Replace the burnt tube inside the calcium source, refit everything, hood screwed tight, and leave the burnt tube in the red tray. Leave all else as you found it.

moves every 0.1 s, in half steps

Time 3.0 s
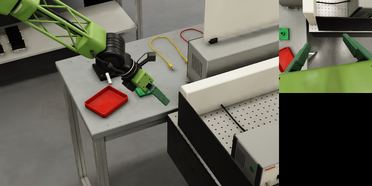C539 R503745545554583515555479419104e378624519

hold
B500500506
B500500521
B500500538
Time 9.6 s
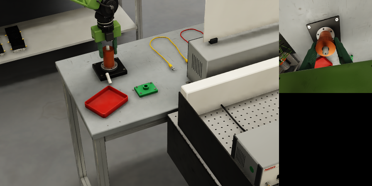C539 R456777648500600500588500547049e382650585

R500498500500420500500
R500498500500420500500
R500498500500418500500
R500498500500418500500
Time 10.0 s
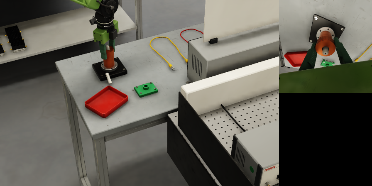C539 R456776648500600500546500589049e382650585

R500498500500420500500
R500498500500420500500
R500498500500418500500
R500498500500418500500
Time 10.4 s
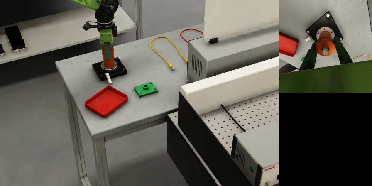C539 R456776648500600500496500600049e382650585

R500498500500420500500
R500498500500420500500
R500498500500418500500
R500498500500418500500
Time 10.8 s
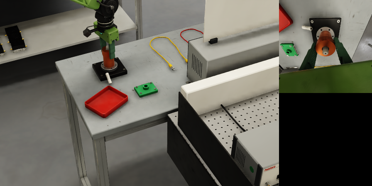C539 R456776648500600500434500575049e382650585

R500498500500420500500
R500498500500420500500
R500498500500418500500
R500498500500418500500
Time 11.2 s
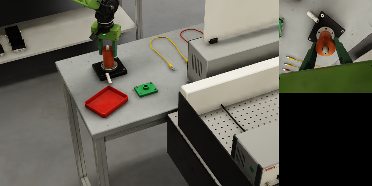C539 R456776648500600500403500525049e382650585

R500498500500420500500
R500498500500420500500
R500498500500418500500
R500498500500418500500
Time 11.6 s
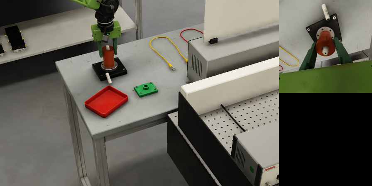C539 R456776648500600500406500466049e382650585

R500498500500420500500
R500498500500420500500
R500498500500420500500
R500498500500418500500
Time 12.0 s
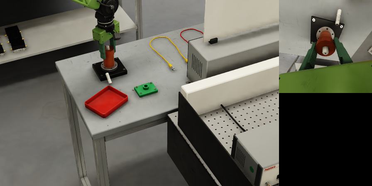C539 R456776648500600500436500423049e382650585

R500498500500418500500
R500498500500420500500
R500498500500420500500
R500498500500418500500
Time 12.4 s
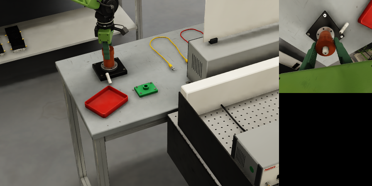C539 R456776648500600500497500400049e382650585

R500498500500420500500
R500498500500436500500
R500498500500454500500
R500498500500474500500
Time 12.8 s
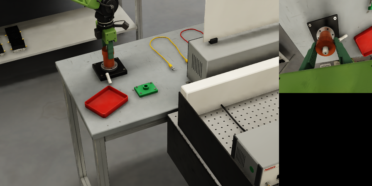C539 R456776648500600500541500409049e382650585

R500498500500490500500
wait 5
R500496500
hold
hold
R500496500500504500510
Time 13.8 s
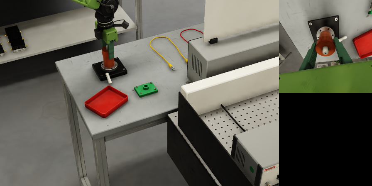C539 R456776648500600500548500412049e382650585

R500496500500510500500
R500500500500526500500
R500502500500542500500
R500500500500560500500
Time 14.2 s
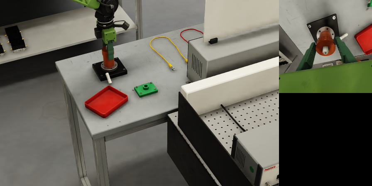C539 R456776648500600500531500405060e382650585

R498500499500572500500
R500500500500580500500
R500500500500582500500
R500500500500582500500
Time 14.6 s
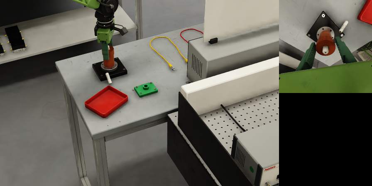C539 R456776648500600500475500403060e382650585

R500500500500580500500
R500500500500580500500
R500500500500580500500
R500500500500582500500
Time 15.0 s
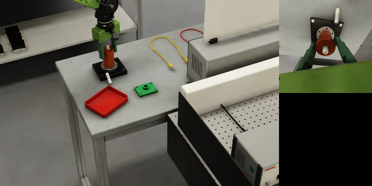C539 R456776648500600500425500434060e382650585

R500500500500582500500
R500500500500582500500
R500500500500580500500
R500500500500580500500
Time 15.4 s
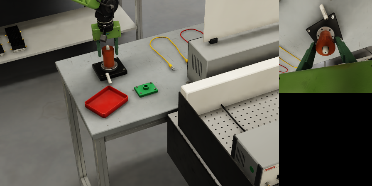C539 R456776648500600500401500488060e382650585

R500500500500582500500
R500500500500582500500
R500500500500580500500
R500500500500580500500
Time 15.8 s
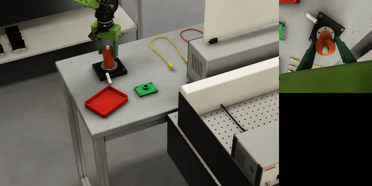C539 R456776648500600500411500546060e382650585

R500500500500582500500
R500500500500582500500
R500500500500580500500
R500500500500580500500
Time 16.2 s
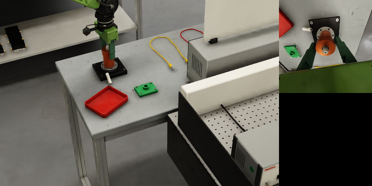C539 R456776648500600500453500588060e382650585

R500500500500582500500
R500500500500582500500
R500500500500580500500
R500500500500580500500
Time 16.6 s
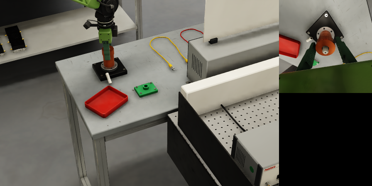C539 R456776648500600500504500600060e382650585

R500500500500582500500
R500500500500582500500
R500500500500578500500
R500498500500564500500
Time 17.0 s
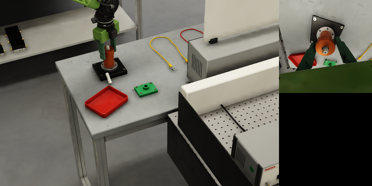C539 R456776648500600500560500580060e382650585

R500500500500548500480
hold
R500500500500498500500
R500498500500476500500
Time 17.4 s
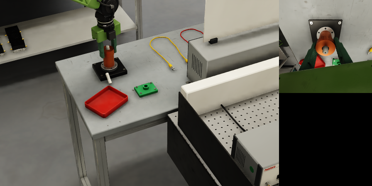C539 R456776648500600500580500561049e382650585

R500498500500458500500
R500498500500440500500
R500498500500426500500
R500498500500420500500
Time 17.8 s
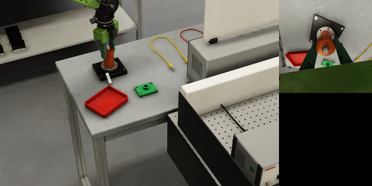C539 R456776648500600500547500588049e382650585

R500498500500418500500
R500498500500418500500
R500498500500418500500
R500498500500420500500
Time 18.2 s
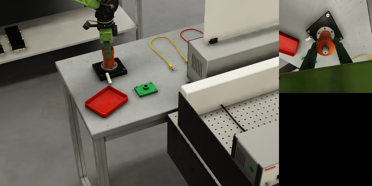C539 R456776648500600500489500599049e382650585

R500498500500420500500
R500498500500418500500
R500498500500418500500
R500498500500418500500
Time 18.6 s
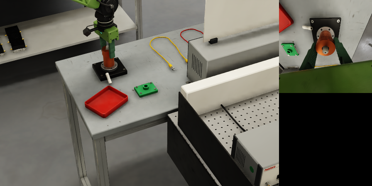C539 R456776648500600500440500580049e382650585

R500498500500420500500
R500498500500420500500
R500498500500418500500
R500498500500418500500
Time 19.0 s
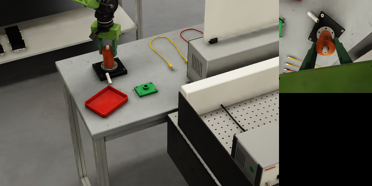C539 R456776648500600500403500525049e382650585

R500498500500418500500
R500498500500420500500
R500498500500420500500
R500498500500418500500
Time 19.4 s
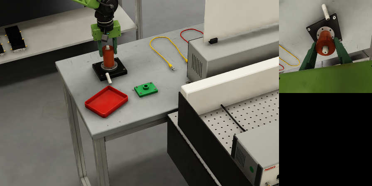C539 R456776648500600500406500467049e382650585

R500498500499418502500
R500498500499418502500
R500498500500420500500
R500498500500420500500
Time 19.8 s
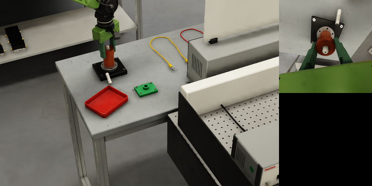C539 R456776648500600500441500419049e382650585

R500498500499418502500
R500498500499418502500
R500498500500418500500
R500498500500420500500
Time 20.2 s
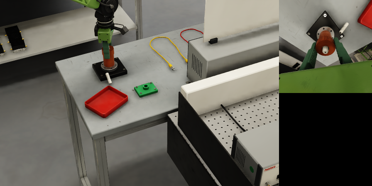C539 R456775648500600500498500400049e382650585

R500498500500422500500
R500498500500434500500
R500498500500452500500
R500498500500474500500
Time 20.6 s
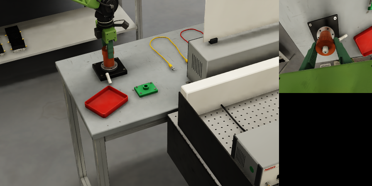C539 R456775648500600500544500410049e382650585

hold
hold
R500498500500504500510
R500498500500510500500
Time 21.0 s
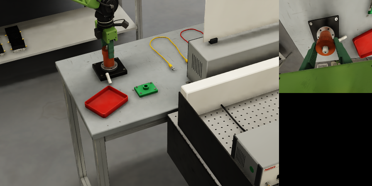C539 R456775648500600500547500412049e382650585

R500498500500526500500
R500500500500542500500
R500502500500560500500
R500500500500574500500
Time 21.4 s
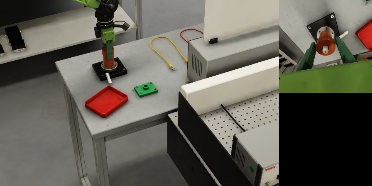C539 R456775648500600500519500402059e382649585

R500500500499580502500
R500500500499580502500
R500502500500580500500
R498500499498582499500
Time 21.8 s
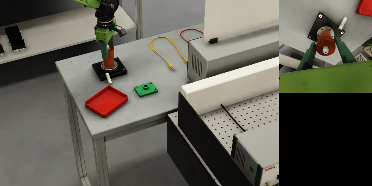C539 R456775648500600500468500405059e382650585

R500500500500582500500
R500500500500580500500
R501500498500580500500
R500498500500582500500
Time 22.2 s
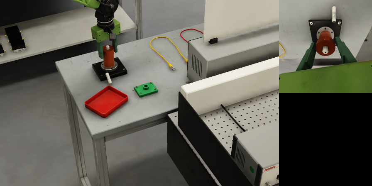C539 R456775648500600500416500446059e382650585

R500500500500582500500
R500500500500580500500
R500500500500580500500
R500500500500582500500
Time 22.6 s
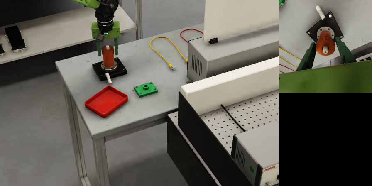C539 R456775648500600500400500503059e382650585

R500500500500582500500
R500500500500580500500
R500500500500580500500
R500500500500582500500
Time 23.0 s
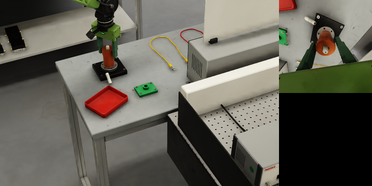C539 R456775648500600500419500559059e382650585

R500500500500582500500
R500500500500582500500
R500500500500580500500
R500500500500580500500
